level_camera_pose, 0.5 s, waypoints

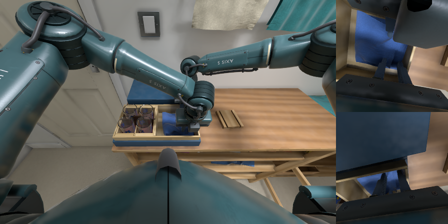R 81 386 333, 0 98 -21, 100 0 1, 29. L 82 386 256, 0 98 20, 100 0 1, 29. Base. Head 0 48. Camera 426, 0 74 67, 100 0 0
R520596333500598479600500501029 L521596314500598520600500501029 B500500500 E500500

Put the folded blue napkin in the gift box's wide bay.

R521588333500598479600500501030 L521588314500598520600500501030
